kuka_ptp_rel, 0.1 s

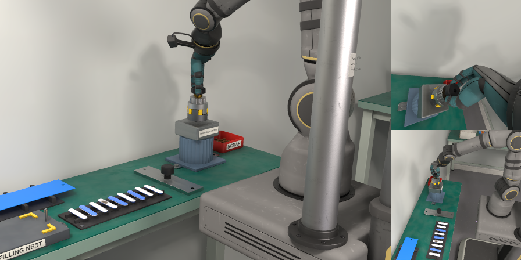R joints -23 1 -27 119 -36 36 62, 468 -80 987, -1 2 -100, 75 -66 -2, 27, tips 12 20 104, 20 59 105, 4 60 105. Torso joints 520. Base. Camera -483 821 1264, 70 -66 -28, -68 -73 3

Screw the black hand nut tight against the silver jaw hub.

PTP_REL {A1 -0.92, A2 4.30, A3 -0.26, A4 -4.93, A5 2.51, A6 7.88, A7 8.62}
GRIP(12.4)
